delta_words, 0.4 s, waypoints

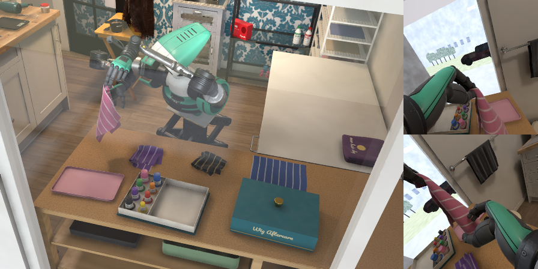R -321 968 1501, 34 34 -88, -93 -1 -36, 40, tips 15 19 124, 24 74 125, 6 74 126, -10 40 66, -21 39 60. L -327 805 1414, -37 81 -45, 0 49 87, 0, tips 15 -39 125, 24 -48 125, 5 -49 126, -10 -43 56, -22 -42 51. Base. Camera 1993, 4 59 81, 100 -7 0

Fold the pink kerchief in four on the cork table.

R right 20 up 6 near 8 tipnear 2 cw 6 tipright 1t500500500i500500500r500500500l500500500 L left 1 up 1 near 2 ccw 11t501482494i498508497m500509495r500500500l501501500 B500500500
